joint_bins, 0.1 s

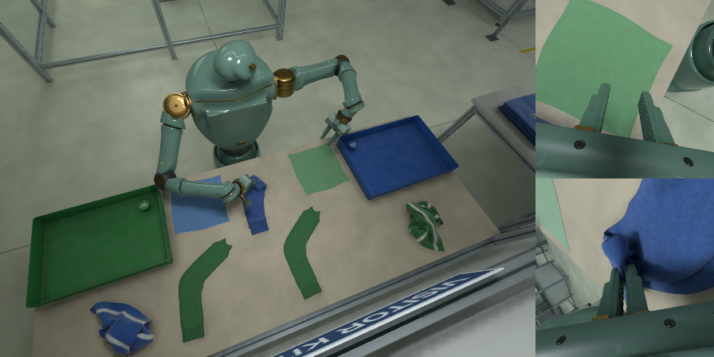R joints 64 31 -61 104 123 -91 61, 423 -15 42, -31 64 -70, 31 -63 -71, 6. L joints 109 101 -88 125 143 -97 -22, 363 375 155, 11 -42 -90, -97 -25 0, 36. Torso joints 230. Base. Camera 910 -160 1094, -42 19 -89, 34 94 4

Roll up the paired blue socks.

127 128 128 127 128 128 126 0 128 128 128 128 128 128 128 83 128 128 128 128
